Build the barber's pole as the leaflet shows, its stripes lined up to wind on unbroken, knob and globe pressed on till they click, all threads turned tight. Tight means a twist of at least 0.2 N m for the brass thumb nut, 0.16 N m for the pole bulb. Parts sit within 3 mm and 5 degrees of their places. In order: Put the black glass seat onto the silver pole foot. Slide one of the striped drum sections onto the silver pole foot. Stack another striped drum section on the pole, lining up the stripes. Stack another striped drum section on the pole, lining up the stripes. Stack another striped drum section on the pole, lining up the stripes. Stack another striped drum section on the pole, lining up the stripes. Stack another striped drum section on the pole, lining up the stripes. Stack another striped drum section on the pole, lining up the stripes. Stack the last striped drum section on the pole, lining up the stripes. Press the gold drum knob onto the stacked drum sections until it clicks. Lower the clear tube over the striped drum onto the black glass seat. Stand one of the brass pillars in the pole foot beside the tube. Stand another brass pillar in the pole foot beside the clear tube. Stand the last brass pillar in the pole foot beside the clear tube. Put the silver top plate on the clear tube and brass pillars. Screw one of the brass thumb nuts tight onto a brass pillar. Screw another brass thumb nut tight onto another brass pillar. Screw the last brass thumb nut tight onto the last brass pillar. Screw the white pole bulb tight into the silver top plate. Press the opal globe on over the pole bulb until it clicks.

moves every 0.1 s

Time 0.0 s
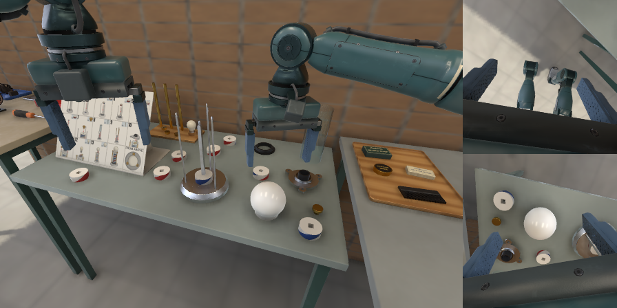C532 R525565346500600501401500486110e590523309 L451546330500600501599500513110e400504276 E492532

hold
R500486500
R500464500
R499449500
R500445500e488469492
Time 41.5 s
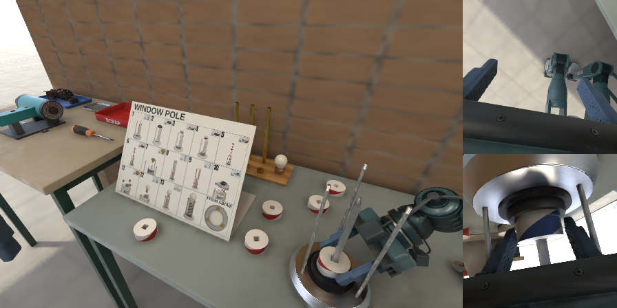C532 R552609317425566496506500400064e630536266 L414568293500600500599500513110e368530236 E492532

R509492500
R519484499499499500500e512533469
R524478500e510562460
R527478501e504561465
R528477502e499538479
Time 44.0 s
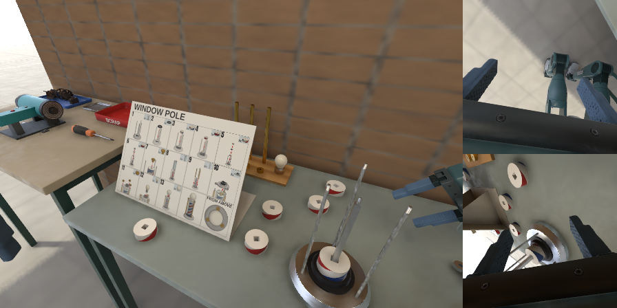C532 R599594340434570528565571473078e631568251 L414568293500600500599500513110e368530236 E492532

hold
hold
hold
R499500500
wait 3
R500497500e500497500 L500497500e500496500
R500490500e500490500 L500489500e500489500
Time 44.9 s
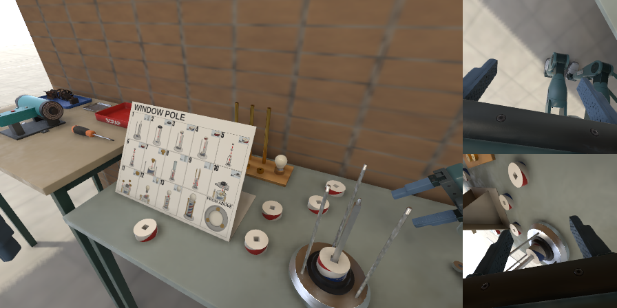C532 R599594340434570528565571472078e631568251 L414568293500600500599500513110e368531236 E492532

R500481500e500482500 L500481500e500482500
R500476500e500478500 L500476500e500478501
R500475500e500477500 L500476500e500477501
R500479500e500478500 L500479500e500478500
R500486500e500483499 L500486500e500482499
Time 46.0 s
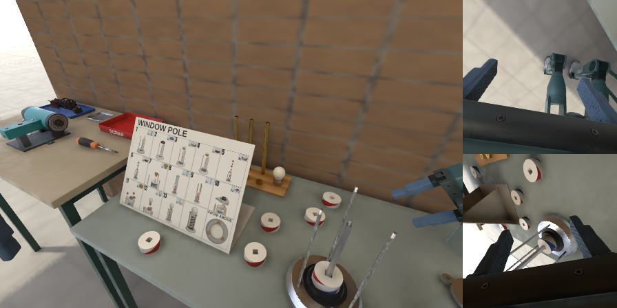C532 R599594340434570528565571472078e631568251 L414567293500600500599500513110e368530236 E492532

B496496511
R500499500 B490490527
B484484544
B479478557
B476475565
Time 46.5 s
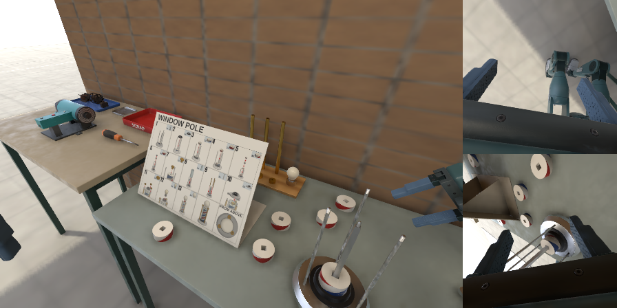C532 R599594340434570528565571472078e631568251 L414567293500600500599500513110e368530236 E492532

B474473569
B475474568
B477476563
B481480554
B486485540
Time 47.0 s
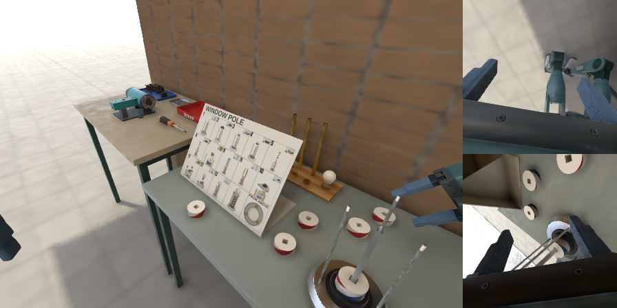C532 R599594340434570528565571473078e631568251 L414567293500600500599500513110e368530236 E492532

B491491524
hold
hold
hold
hold
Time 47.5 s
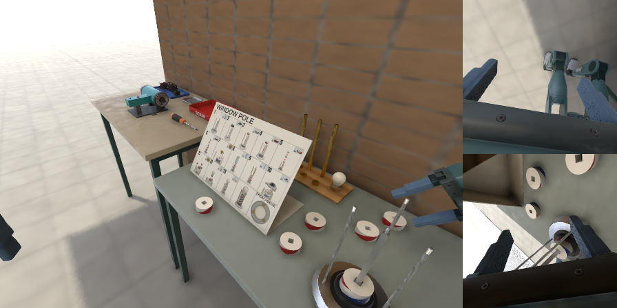C532 R599594340434570528565571472078e631568251 L414567293500600500599500513110e368530236 E492532

hold
hold
R508507506508495496500
R517515513517489492500
R526524520525484488500
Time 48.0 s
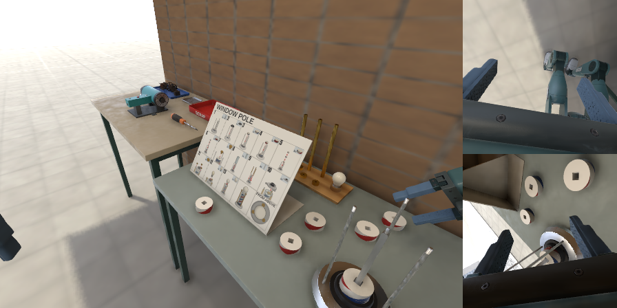C532 R603598344437570532572569491078e630569251 L414567293500600500599500513110e368530236 E492532

R532529525531481484500
R535531528533479481500
R535531528533478478500
R535531527532479477500
R534530526530480477500
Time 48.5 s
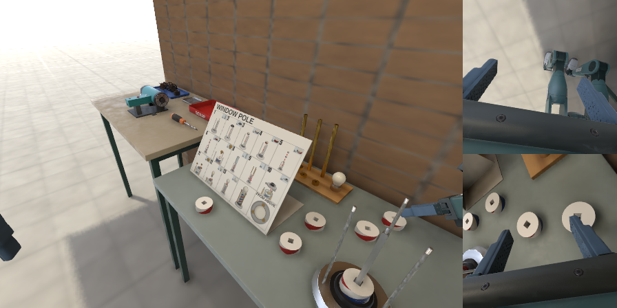C532 R622614358446567551581527552078e626578259 L414567293500600500599500513110e368530236 E492532

R527524521523484480500
R519517515516489485500
R510509508509495492500
R503503503503498497500
hold
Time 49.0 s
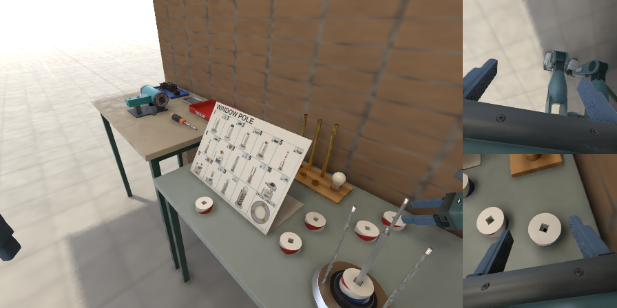C532 R628620364450565557575500566078e622582265 L414567293500600500599500513110e368530236 E492532

hold
R498512505500501500500
R496522509500502500497
R494525510
R494521508
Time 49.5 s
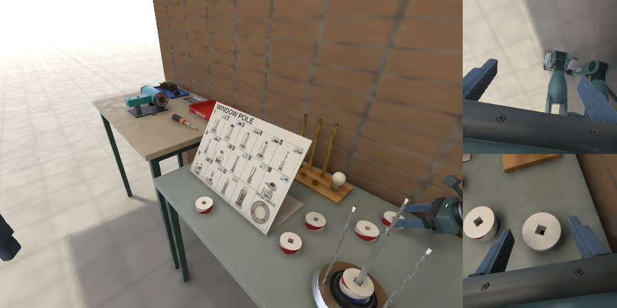C532 R626628367451565558577500564075e619584268 L414567293500600500599500513110e368530236 E492532

R495519507501500500497
R495518506
R497511504500500500497
hold
hold
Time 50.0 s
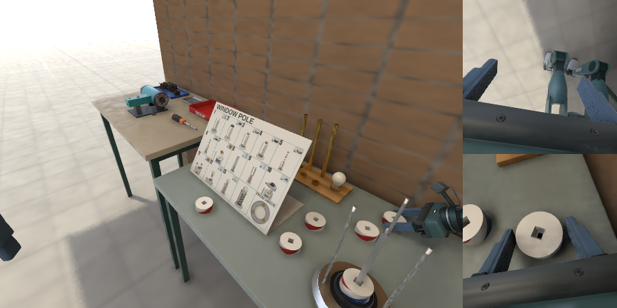C532 R625634369451565558576500564069e615586272 L414567293500600500599500513110e368530236 E492532

R500500500500501500497
hold
R500500500500500500497
hold
R500500500500500500497
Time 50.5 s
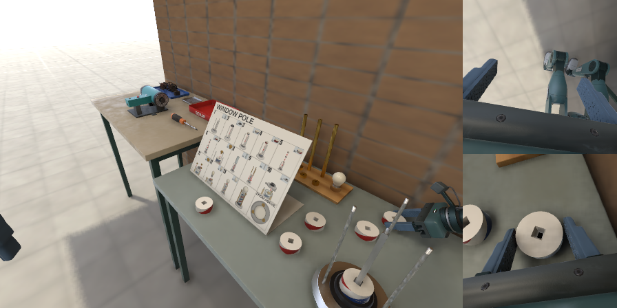C532 R625634369451565558577500564060e616587272 L414567293500600500599500513110e368530236 E492532

hold
R500500500500500500497
hold
R500500500500500500497
hold
hold
R500500500500500500496
R500500500500500500509
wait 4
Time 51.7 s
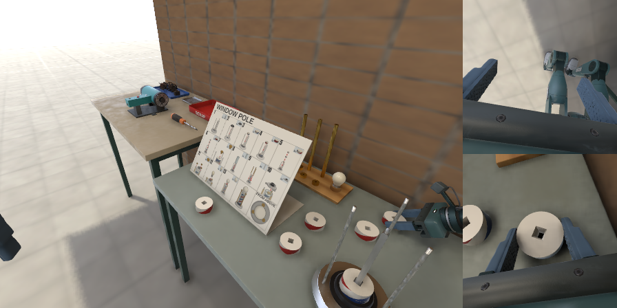C532 R625634369451565558577500564057e616587272 L414567293500600500599500513110e368530236 E492532

R500490500
R499479498500499500500
R494465492500496500500e512492486
R486455485499493500500e515489480
R480449479499490499500
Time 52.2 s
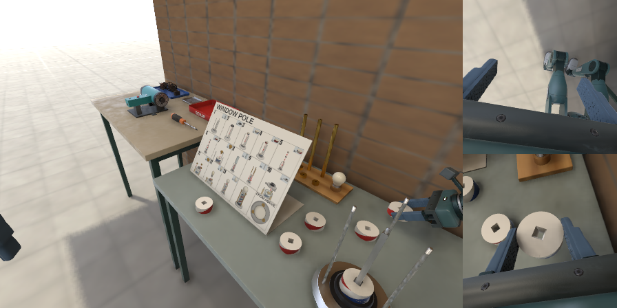C532 R621618365448566555572500569057e620583266 L414567293500600500599500513110e368530236 E492532

R477448475499488499500
R475449474499487500500
R476449474499488501500
R476448474500488501500e509485489
R476448474500487501500
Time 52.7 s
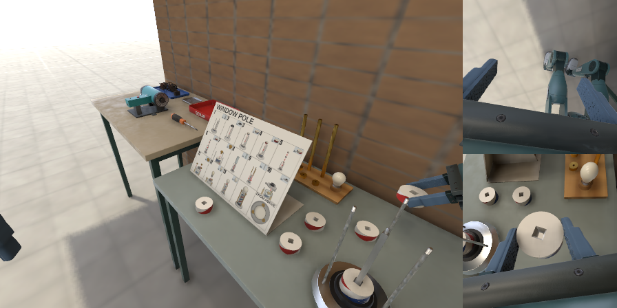C532 R608592351438567542556500583057e628573257 L414567293500600500599500513110e368530236 E492532

R476449474500487501500
R476448474500487501500
R477448474500488501500
R478450475500488501500
R482459480500490501500
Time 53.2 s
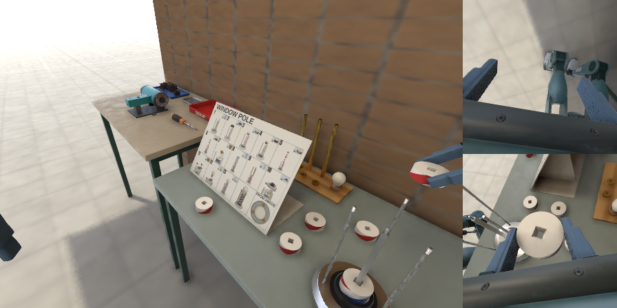C532 R596565337430567527536500593057e631565256 L414567293500600500599500513110e368530236 E492532

R488472486500493501500
R494486493
hold
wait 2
R500500500
R498500499
